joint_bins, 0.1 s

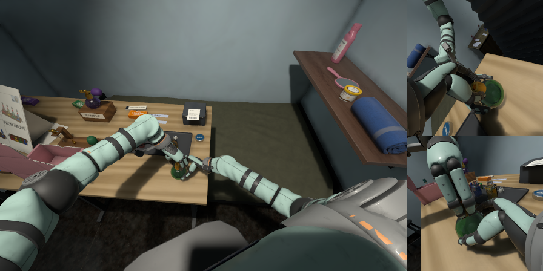R joints 6 25 -26 91 87 -34 19, 417 -81 27, -4 87 -48, 100 3 -2, 62, tips 14 2 105, 18 76 105, 4 77 106. L joints 68 8 -71 50 131 -87 -65, 418 -77 73, 0 0 -100, 71 71 0, 20, tips 13 -23 104, 20 -55 105, 5 -55 105. Torso joints 327. Base. Head -24 48. Camera 89 -33 652, 57 -27 -77, -41 -91 2

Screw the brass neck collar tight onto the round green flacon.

128 128 128 128 128 128 128 149 128 128 128 128 128 128 128 128 128 128 128 128 127 129 127 127 19 129 133 130 128 125 129 128 125 129 128 128 128 128 128 128
